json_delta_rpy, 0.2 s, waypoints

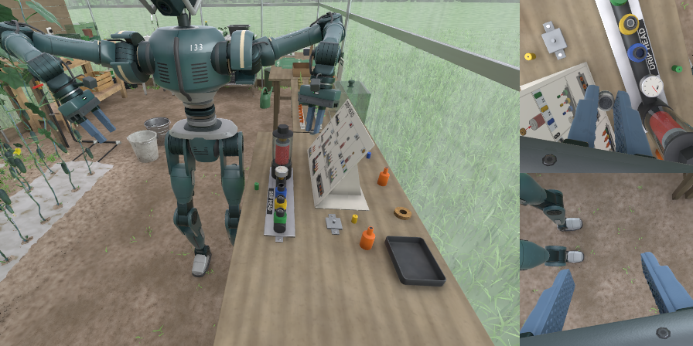R 381 -173 303, -6 42 -90, 99 16 0, 66. L 313 449 301, 19 -11 -98, -55 -84 -1, 16. Base. Camera 1075 345 648, -82 -7 -56, -7 100 -1

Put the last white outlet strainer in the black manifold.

{"right": {"position": {"x": 0.3, "y": -0.2, "z": 0.4}, "rotation": {"roll": 0.1, "pitch": -0.1, "yaw": -0.1}}, "left": {"position": {"x": 2.8, "y": -44.8, "z": -42.0}, "rotation": {"roll": -0.4, "pitch": 0.2, "yaw": -14.0}, "grip": 0.10}, "base": {"forward": 0.2, "left": -0.1, "turn_left": 0.0}}
